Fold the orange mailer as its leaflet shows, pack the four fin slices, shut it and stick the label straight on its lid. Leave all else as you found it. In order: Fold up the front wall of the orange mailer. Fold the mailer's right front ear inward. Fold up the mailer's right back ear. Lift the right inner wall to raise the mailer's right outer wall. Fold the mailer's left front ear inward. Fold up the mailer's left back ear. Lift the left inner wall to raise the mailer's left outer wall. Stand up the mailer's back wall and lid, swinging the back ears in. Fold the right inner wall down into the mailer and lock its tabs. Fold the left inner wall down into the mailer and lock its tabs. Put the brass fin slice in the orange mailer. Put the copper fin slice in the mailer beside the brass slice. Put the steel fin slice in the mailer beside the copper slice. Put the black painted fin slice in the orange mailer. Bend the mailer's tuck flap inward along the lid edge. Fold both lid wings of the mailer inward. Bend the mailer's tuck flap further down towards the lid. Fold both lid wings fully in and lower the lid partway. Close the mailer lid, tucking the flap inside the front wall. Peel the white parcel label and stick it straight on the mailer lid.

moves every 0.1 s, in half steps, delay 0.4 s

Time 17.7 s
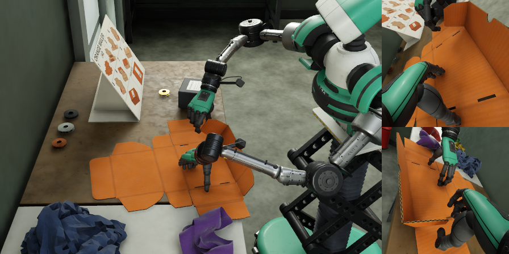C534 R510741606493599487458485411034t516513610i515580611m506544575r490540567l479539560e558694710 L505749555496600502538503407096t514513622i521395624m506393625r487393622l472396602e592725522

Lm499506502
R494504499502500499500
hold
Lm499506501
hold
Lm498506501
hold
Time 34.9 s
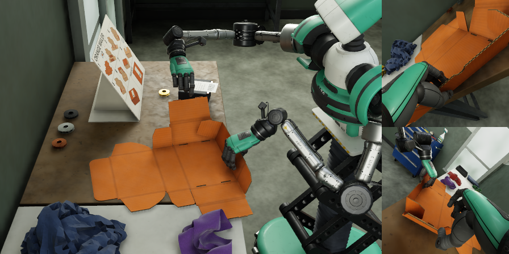C534 R496716622508595470525469408033t515514609i515580611m506544575r490540566l479539560e551692702 L532746570488599499599512511000t519461623i523447625m504449623r488452620l473449609e619743524

L496516508
hold
hold
hold
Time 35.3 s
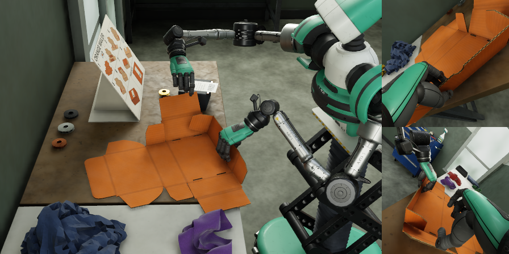C534 R496715623508595470525469408033t515514609i515580611m506544575r490540566l479539560e551692702 L528745579488599498598512516000t519461623i524447625m504449623r488452620l473449609e612744532

hold
Rt501498504i500503505m500500504r500500501
Rt503491510i501511511m499503520r499499514l500499504
Rt500483514i503519513m498525542r498511539l500500525
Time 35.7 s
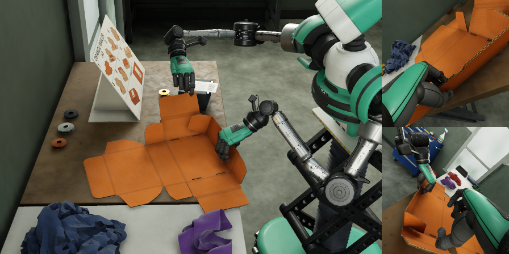C534 R497715622508595470525469408033t515514609i515580611m506544575r490540566l479539560e551692702 L527746580487599498598513517000t519461623i523447625m504449623r488452620l473449609e611743532

Rt500479509i504517508m498548543r495545553l497523545
Rt498484503i505512502m499557527r498566538l491557539
Rt500492500r500548515l492562515
Rt499497500m500518500r501525499l496540497
Rt500499500r500509498l500515494
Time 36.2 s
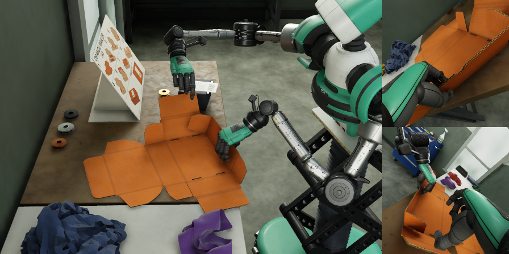C534 R497715622508595470525469408052t517504620i516594622m505548599r490539584l480537568e551692702 L527746580487599498598513517000t519461623i523447625m504449623r488452620l473449609e611743532

R501500502t500507501i500498501m500498500r500501499l501492503 L501508502t500481492i497511495m501503498
R505500506502510499500t500512501i500492501m500491500r500492500 L501504502t500493498i499504499m500501500
R510502510503524500500t500511501i500488501m500488500r500488500l500489504 L500498500500500500500t500501500i501500500m500499500r500499500l500499500
R517502517506536501500t499512500i500491500m500488500r500489500l500490501 L500496500t500501500i501499500r500498500l500498500
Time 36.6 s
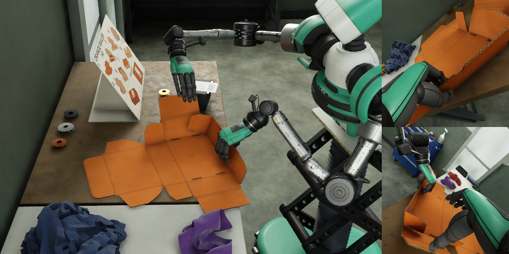C534 R497715622508595470525469408096t515488623i521606624m504604626r488601623l471600605e551692702 L527746580487599498598513517000t519461623i523447625m504449623r488452620l473449609e611743532

R522500523507546500500t500512500i500494499m500488500r500489500l500491500 L502496499t500501500i500498500m500498500r500497500l500497500
R526502526507552500500t500512500i500493499m500488500r500489500 L502494499t500501499i500497500m500497500r500497500l500497500
R528502522507554500500t500512500i500490500m500488500r500489500l499500499 L503490500t499505500i500493500m500492501r500492501l500494500
R531508512508554497500t500509500i500490500m500489500r500489500l499498499 L512474506500498500500t497512500i499488500m500488501r500487501l499485500
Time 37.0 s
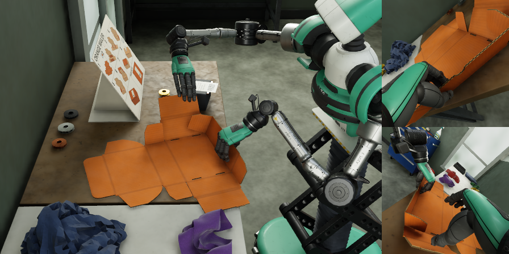C534 R498716623506596471517470406083t515499624i521597627m504597625r487597622l473588610e554692706 L527746580488599498598513517000t519462624i523447625m504449624r488452620l473448609e611743532

R536512501508554497500t500502500i500489500m500495500r500495500 L521456509t497516501i499484501m500486501r500483501l500484500
R543520484508554497500t500502500i500496500m500496500r500496500l500498500 L529438509499498498500i498487501m500487501l499485500e469486505
R550524466506554495500t500502500i500495500 L533432501m500490501r500490500l500490500e461474487
R555532450508554494500t500507499i500497499m500497499 L531450465499504498500t499502500i499497500r500493500e489478458
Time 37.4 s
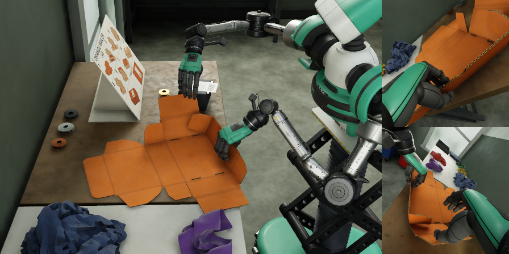C534 R503716628496597476482476405056t515513625i521586626m504582625r488583622l473579610e566687719 L528745580487599498598513517006t519465624i524443625m504445624r488447620l473444609e611743532

R558538437508554494500t500501500i500497500m500499500 L526476424500508500500l501498500e531490438
R558538433506554495500e439528453 L518496400501512502500
R554534435504550495500t500498500m500501500 L516506397500512503500
R542524449503540498500 L512506415500510503500
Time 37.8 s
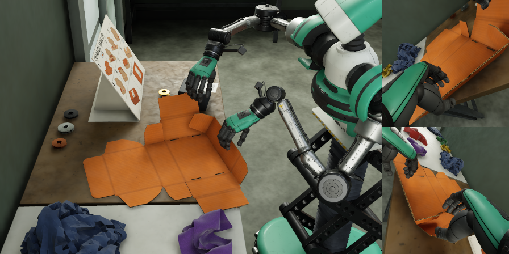C534 R511720626491598484446482418043t515518625i521577626m504575625r488576622l472577609e573684724 L533733581488599498597513518038t516480624i522427626m504428625r488430621l472425609e605740533

R530518466503528498500 L508504440498508501500
R515510484502516499500 L503502470498504501500
L500500490
L500500500
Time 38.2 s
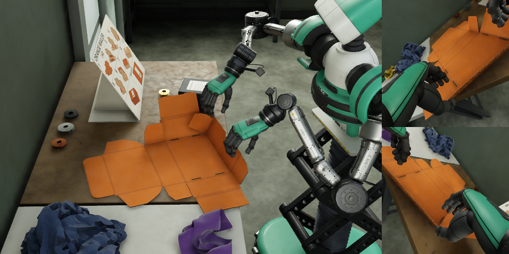C534 R523728613491599492419489442040t515519624i521574626m504574625r488575622l472577609e562689715 L537731563486599499598514511040t515481624i522426626m504426625r488425621l473423609e616739518

hold
R500500500
hold
hold
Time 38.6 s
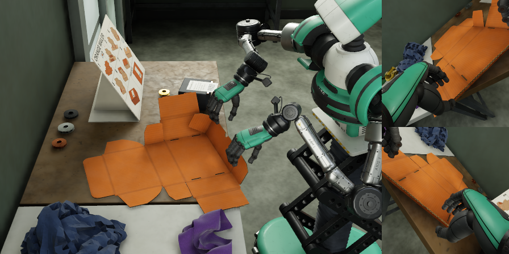C534 R527731608491599495412490454040t515519624i521574626m504574625r488575622l472577609e555693707 L538732555485599499599515507040t515481624i522426626m504426625r488425621l473423609e622738513

R503500500
hold
hold
hold
R500498500 Lt499501500i499499500
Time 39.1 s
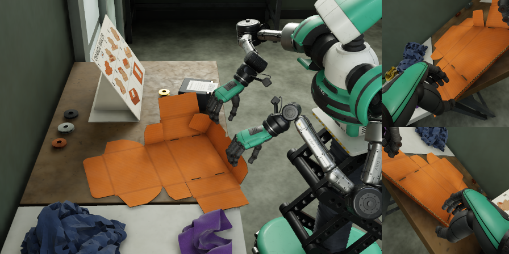C534 R527731608491599495412490453040t515519624i521574626m504574625r488575622l472577609e555693707 L538732555485599499599515508040t515481624i522426626m504426625r488425621l473423609e622738513

Lt499507501i498491501m500510495r500505498l500501500
Lt500518501i497480501m501522480r500522487l503515496
Lt501523500i496475499m502528461r502533467l506533481
Lt501522498i496479497m502519457r502527454l506534463
Lt500515497i497489497m501507473r502511462l502520460
Ll501505473
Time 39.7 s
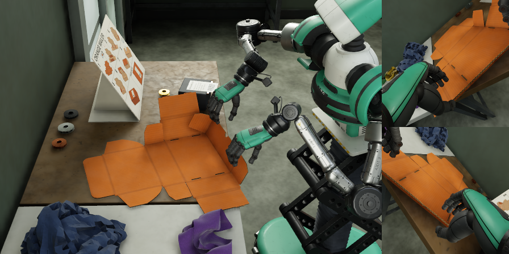C534 R528730608491599495412490453040t515519624i521574626m504574625r488575622l472577609e555693707 L538732555485599499599515508044t514485625i520420627m504432622r488429620l473424609e622738513

Lm500500497r500499493l500499487
Lr500500498
Lr500500498l501500498
Lr500500499l501500499
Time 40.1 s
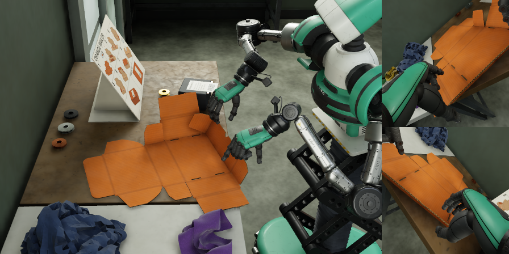C534 R528730608491599495412490453040t515519624i521574626m504574625r488575622l472577609e555693707 L538732555485599499599515508069t515510623i516396624m506457577r490460571l478462568e622738513

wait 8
R496514498t500502500i500497499m500498500r500497500l500498500 L500504500t500492502i500502501
R492528496t500505500i500494499m500496500r500494500l500495500 L500510500t500486502i500507502
R488536494i500495500m500496500l500495500 L499512498t500485500i499511502
R484536495t500504500i500496500m500496500r500494500l500495500 L499512498t500488495i500512501
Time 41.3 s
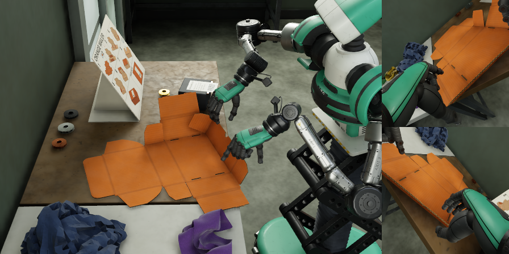C534 R528730608491599495412490453040t515519624i521574626m504574625r488575622l472577609e555693707 L538732555485599499599515508072t515512623i515395624m506457575r490460566l479461560e622738513

R484538495t500504500i500496500m500496500r500494500l500495500 L500512500t500489488i500511495
R484536495i500495500m500496500r500494500l500495500 L500512500t500494491i500509491
R486528495500500500500t500504500m500496500r500494500l500495500 L500510500i500507489
R489520495t500504500i500496500m500496500r500494500l501495500 L499510498t500498494i500503492
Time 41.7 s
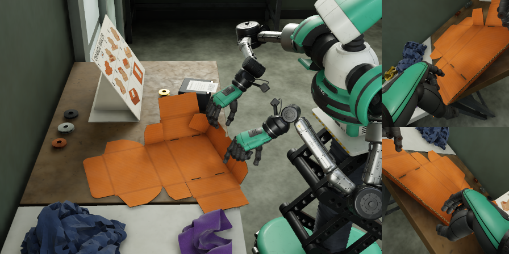C534 R526736607491600495412490453031t515524624i521569625m504570625r488570622l472572609e555695707 L538734555485599499599515508052t515497624i515404626m506457575r490460566l479461560e624738513

R492516496t500504500i500495500m500496500r500494500l501495500 L499512498t500498496i500503495
R493514498t500504500m500496500r500494500l500495500 L500512500t500494496i500503501m500500499r500500499l500500499
R493512498t500504500i500495500m500496500r500494500l500495500 L500510500t500499499i500501497r500499500
R493510498t500504500i500495500m500495500r500494499l500495500 L500510500t500498500i500503499r500500499
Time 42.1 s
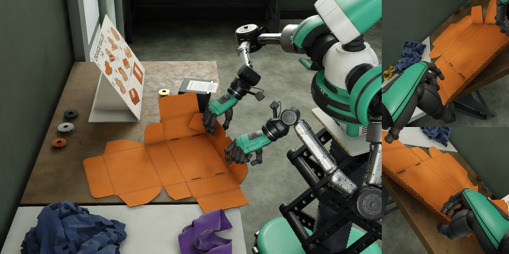C534 R523743606492600495412490453022t515528624i521564625m504565625r488562622l472566609e555698706 L538736555485599499599515508037t515489614i515417616m506457575r490460566l479461560e625739513

R493512498t500504500i500495500m500495500l500495500 L500512500t500495500i501506498m500500497r500500497l500500498
R493512498t500504500i500495500m500495500l500495500 L500510500t500502500i500499499m500500501r500500501l500500501
Rt500505500m500495500r500499500l500496500 L500506500m500500501l500500501
Rt499499500i500500499m500495500 Lr500500502
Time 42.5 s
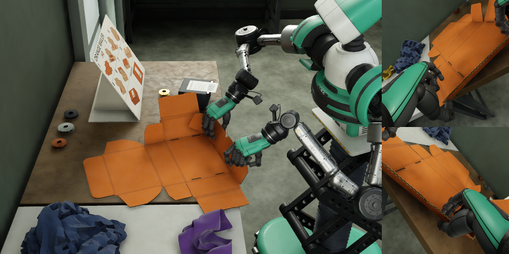C534 R521746606492600495412490453012t515533624i521558625m504560625r487554622l472559609e555700705 L538739554485599499599515508032t515485609i515420612m506457574r490460566l479461559e627739513

R500502500t500501500i500497499m500501500r500498500l500498500
Rt501512496i500491497m500499499r500497500l500497500
Rt503524490i499486495m500496497
Rt504530486i499482492m501493496
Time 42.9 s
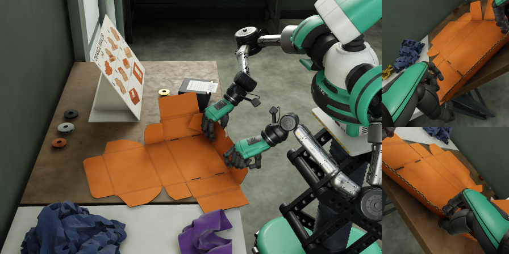C534 R520748605491600495412490453003t515536625i521555626m504554625r487551621l472554609e555701704 L538740554485599499599515508033t515486610i515420611m506457574r490460566l479461560e628739513

Rr501496498
Rt503527487i501481491r501495498
hold
hold
